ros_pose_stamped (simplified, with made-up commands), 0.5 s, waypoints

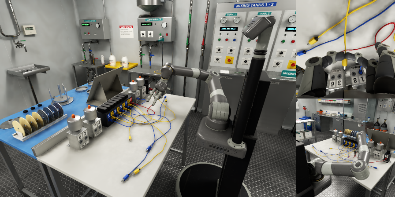R 555 -135 59, 27 3 -96, 25 96 10, 0, tips 0 -13 158, 30 95 176, 0 8 160, -30 95 176. Base. Camera 48 1048 668, 41 -81 -42, -90 -45 -2
pose: {position: {x: 0.5546, y: -0.1351, z: 0.0593}, orientation: {x: 0.132, y: 0.981, z: 0.033, w: 0.135}}
gripper: {position: 0.0000}
thumb: {thumb_x: 0.0000, thumb_y: -0.0132, thumb_z: 0.1577}
index: {index_x: 0.0303, index_y: 0.0948, index_z: 0.1763}
middle: {middle_x: 0.0000, middle_y: 0.0084, middle_z: 0.1600}
ring: {ring_x: -0.0303, ring_y: 0.0949, ring_z: 0.1761}
base: {forward: 0.0000, left: 0.0000, turn_left: 0.000}

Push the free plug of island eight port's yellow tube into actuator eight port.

pose: {position: {x: 0.6589, y: -0.1240, z: 0.0487}, orientation: {x: 0.014, y: 0.986, z: 0.052, w: 0.155}}
thumb: {thumb_x: 0.0000, thumb_y: -0.0093, thumb_z: 0.1554}
index: {index_x: 0.0303, index_y: 0.0943, index_z: 0.1766}
middle: {middle_x: 0.0000, middle_y: 0.0019, middle_z: 0.1558}
ring: {ring_x: -0.0303, ring_y: 0.0952, ring_z: 0.1759}
base: {forward: 0.0002, left: 0.0000, turn_left: 0.000}
